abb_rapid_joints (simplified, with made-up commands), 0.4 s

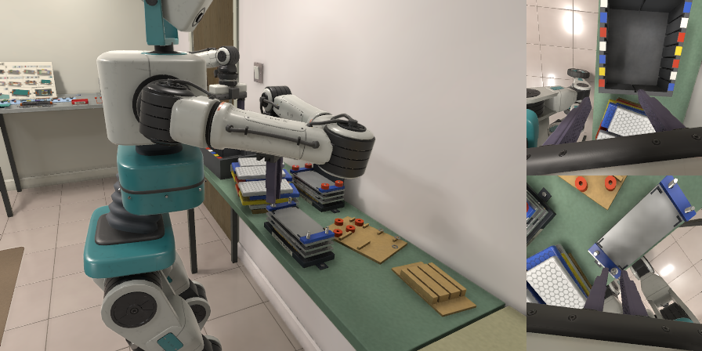R joints 80 28 -82 125 -96 97 139, 320 -72 100, 0 0 -100, -69 -73 0, 23. L joints 91 85 -76 134 101 -101 -19, 301 335 177, 0 0 -100, 94 35 0, 91. Torso joints 346. Base. Camera 1 -863 500, 32 87 -37, 94 -33 2
T_ROB_R: MoveAbsJ [79.7,28.4,-82.4,124.8,-96.0,97.2,138.8], v10, fine, tool0;
T_ROB_R: g_MoveTo 23.0;
T_ROB_L: MoveAbsJ [90.9,84.7,-75.9,134.0,100.5,-100.9,-19.1], v10, fine, tool0;
T_ROB_L: g_MoveTo 90.8;
Set_torso [345.9];
Set_base [0.0,0.0,0.0];

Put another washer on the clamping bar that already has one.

T_ROB_R: MoveAbsJ [84.1,33.2,-77.1,118.7,-89.5,101.1,134.6], v200, fine, tool0;
T_ROB_L: MoveAbsJ [90.9,84.6,-75.9,134.0,100.5,-100.9,-19.1], v10, fine, tool0;
